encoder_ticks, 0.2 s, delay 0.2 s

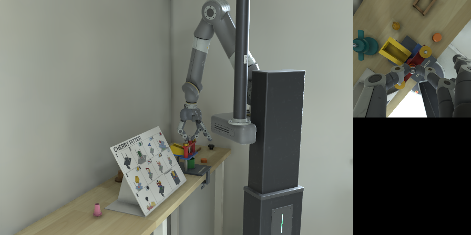R joints -61 21 -33 143 4 11 125, 407 143 181, 24 -7 -97, -23 -97 1, 10, tips 0 -17 175, 30 98 176, 0 16 178, -30 104 173. Torso joints 927. Base. Camera -1246 993 654, 89 -42 -19, -43 -90 0
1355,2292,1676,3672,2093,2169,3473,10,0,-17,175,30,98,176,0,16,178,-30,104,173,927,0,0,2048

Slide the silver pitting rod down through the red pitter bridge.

1351,2288,1671,3673,2090,2173,3473,0,0,-14,174,30,98,176,0,11,176,-30,105,173,927,0,0,2048
